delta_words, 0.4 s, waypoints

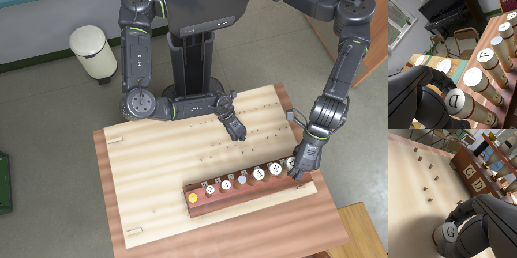R 161 1099 367, 0 100 0, 72 0 -69, 28, tips 13 17 104, 20 58 106, 6 57 105, -8 34 55, -18 33 50. L 286 836 185, 0 100 1, 24 -1 97, 49, tips 13 -8 104, 20 -70 105, 5 -69 105, -9 -35 50, -19 -34 46. Base. Camera 1133, -1 94 33, 100 1 0

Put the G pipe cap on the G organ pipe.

R right 0 cw 1 close 17t501510498i499495499m500497499r500500499l501500499 L down 1 near 1 tipnear 1 close 2t500499500i500501500m500500500r500501505l500500502 B500500501
